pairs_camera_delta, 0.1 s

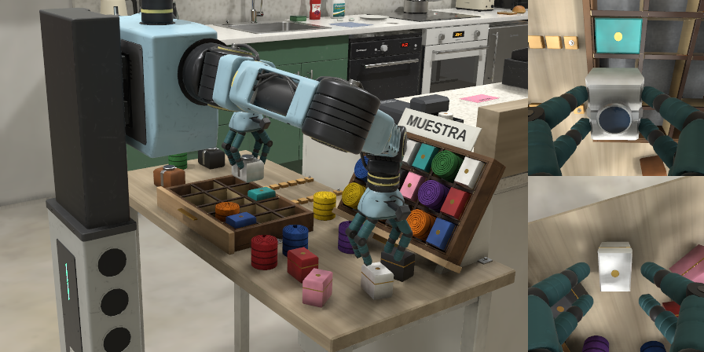R 220 148 1379, -1 95 32, -94 10 -32, 48, tips 19 -32 131, 19 31 131, -19 32 131, -19 -32 131. L -43 -40 1810, 0 95 32, -83 18 -53, 47, tips 19 30 131, 19 -33 131, -19 -33 131, -19 30 131. Base. Camera 662, 1 -95 -32

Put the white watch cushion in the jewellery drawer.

R: position x=+1 y=+4 z=+2 grip=+2 thumb thumb_x=+0 thumb_y=-1 thumb_z=+0 index index_x=+0 index_y=+2 index_z=+0 middle middle_x=+0 middle_y=+2 middle_z=+0 ring ring_x=+0 ring_y=-2 ring_z=+0 | L: position x=+0 y=+5 z=+1 rotation rx=-0.5 ry=+0.6 rz=-0.3 grip=-15 thumb thumb_x=+0 thumb_y=-10 thumb_z=-2 index index_x=+0 index_y=+18 index_z=-4 middle middle_x=+0 middle_y=+18 middle_z=-4 ring ring_x=+0 ring_y=-18 ring_z=-4 | base forward=+0 left=+0 turn_left=+0.0
